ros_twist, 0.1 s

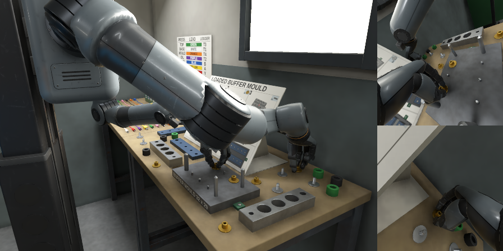R 656 -92 18, 2 2 -100, 86 50 3, 20, tips 17 29 124, 25 65 125, 6 65 125, -13 40 66. L 396 -45 46, 5 -2 -100, -86 50 -5, 5, tips 17 -35 123, 24 -57 124, 6 -56 124, -14 -43 57. Base. Camera 135 -749 409, 23 92 -30, 97 -25 -3

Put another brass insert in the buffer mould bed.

right_twist: {linear: {x: 0.000, y: 0.000, z: 0.000}, angular: {x: 0.00, y: 0.00, z: 0.00}}
right_gripper: {position: 0.019}
right_thumb: {thumb_x: 0.000, thumb_y: 0.032, thumb_z: 0.000}
right_index: {index_x: -0.001, index_y: -0.025, index_z: -0.003}
right_middle: {middle_x: 0.000, middle_y: -0.031, middle_z: -0.004}
right_ring: {ring_x: 0.000, ring_y: 0.000, ring_z: 0.000}
left_twist: {linear: {x: 0.001, y: -0.001, z: -0.010}, angular: {x: 0.00, y: 0.00, z: 0.00}}
left_gripper: {position: 0.000}
left_thumb: {thumb_x: -0.005, thumb_y: 0.025, thumb_z: 0.010}
left_index: {index_x: 0.000, index_y: -0.021, index_z: 0.007}
left_middle: {middle_x: 0.000, middle_y: 0.000, middle_z: 0.000}
left_ring: {ring_x: 0.000, ring_y: 0.000, ring_z: 0.000}
cmd_vel: {linear: {x: 0.000, y: 0.000}, angular: {z: 0.00}}
